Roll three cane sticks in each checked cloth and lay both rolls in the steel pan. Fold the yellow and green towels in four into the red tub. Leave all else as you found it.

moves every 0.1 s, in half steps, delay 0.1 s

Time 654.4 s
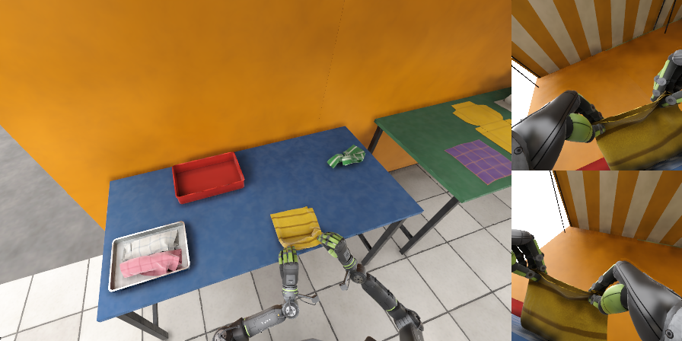C549 R569755373422506563497400505000t516539625i522551626m507550626r488543620l472549609e661810302 L534755362500510600503599490000t515461625i523448626m504447626r488453622l472451609e467797284

R500490506486504492500 L497488507485500494500
R503496514480508490500 L497486507485500494500
R498486512479506488500e427506510 L496484509481500495500e500474522
R495482513477506487500e449490527 L495480513477500493500e499468523
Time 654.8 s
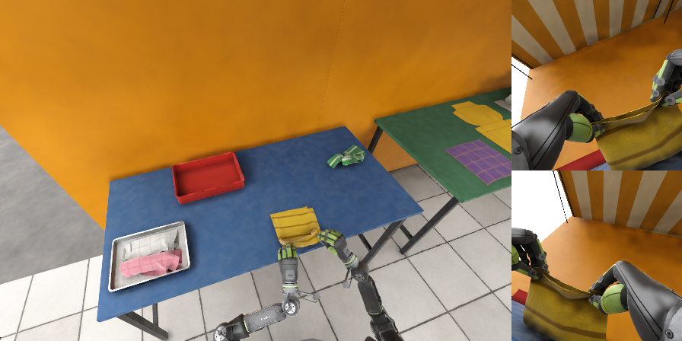C549 R568753375425520563489402518000t516539625i522551626m507550626r488543620l472549609e634822299 L533752364500523597508597477000t515461625i523448626m504447626r488453622l472451609e467792288

R495480513475508486500e468478537 L494480515477500493500e503468525
R495478513475508486500e485470544 L496482516477500493500
R493480512475506486500e498462549 L497482514477500493500
R493482512475506486500e506456550 L497482514475500492500
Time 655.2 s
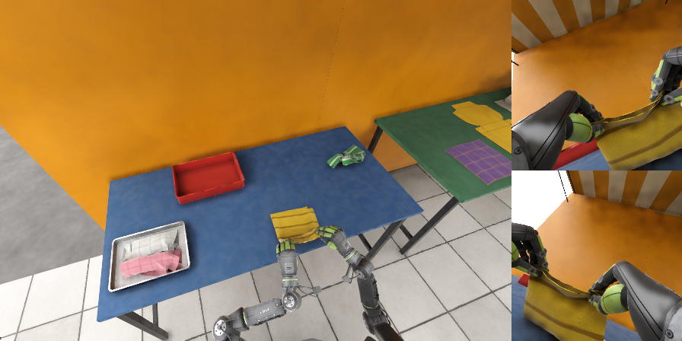C549 R567750378431537562482408534000t516539625i522551626m507550626r488543620l472549609e630818306 L532749367502538592513592462000t515461625i523448626m504447627r488453622l472451609e468787292

R495482513477506487500e513450550 L494482515475500492500
R494480515476506489500e515446549 L493482517475500492500
R492482514474506490500e512442547 L496482516473500492500
R492482514475506488500 L496482516473500492500
